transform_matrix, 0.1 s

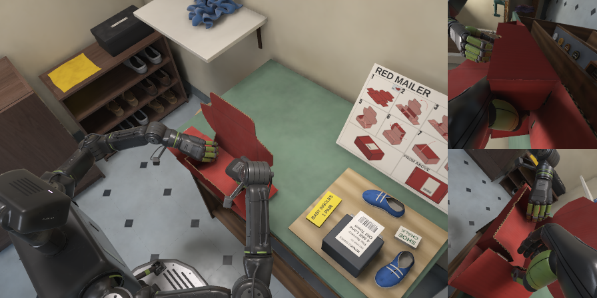R 525 -121 83, 20 1 -98, -2 100 0, 27, tips 15 24 124, 19 66 125, 3 66 125, -13 67 121, -28 66 110. L 555 85 19, 69 -14 -71, 2 99 -17, 0, tips 23 -48 120, 22 -60 126, 3 -55 124, -13 -51 121, -27 -53 109. Base. Camera 222 -609 1025, 30 54 -79, 74 -65 -17
right matrix: -0.980 -0.024 0.199 0.525 -0.023 1.000 0.008 -0.121 -0.199 0.003 -0.980 0.083; gripper: 0.027; thumb: 0.015 0.024 0.124; index: 0.019 0.066 0.125; middle: 0.003 0.066 0.125; ring: -0.013 0.067 0.121; little: -0.028 0.066 0.110
left matrix: -0.727 0.024 0.687 0.555 -0.099 0.985 -0.138 0.085 -0.680 -0.168 -0.714 0.019; gripper: 0.000; thumb: 0.023 -0.048 0.120; index: 0.022 -0.060 0.126; middle: 0.003 -0.055 0.124; ring: -0.013 -0.051 0.121; little: -0.027 -0.053 0.109
base: 0.000 0.000 0.000

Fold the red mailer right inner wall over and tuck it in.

right matrix: -0.981 -0.024 0.194 0.525 -0.020 1.000 0.021 -0.122 -0.195 0.017 -0.981 0.102; gripper: 0.042; thumb: 0.015 0.014 0.124; index: 0.021 0.072 0.125; middle: 0.004 0.071 0.125; ring: -0.013 0.072 0.121; little: -0.027 0.074 0.110
left matrix: -0.726 0.031 0.687 0.556 -0.092 0.986 -0.141 0.084 -0.682 -0.165 -0.713 0.006; thumb: 0.019 -0.069 0.108; index: 0.020 -0.040 0.117; middle: 0.004 -0.047 0.120; ring: -0.012 -0.048 0.120; little: -0.027 -0.052 0.109
base: 0.000 0.000 0.001
